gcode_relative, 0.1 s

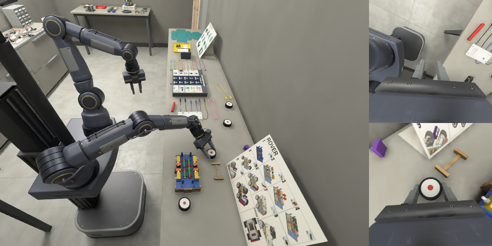R 717 3 23, 54 -47 -70, -65 -76 0, 56. L 290 275 272, 0 0 -100, 95 32 0, 30. Base. Camera 488 -560 853, 7 70 -71, 100 -6 4

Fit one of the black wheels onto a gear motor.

T1 G91 G1 X-0.4 Y-0.3 Z16.2 A0.9 B-0.9 C-1.0 S46.3
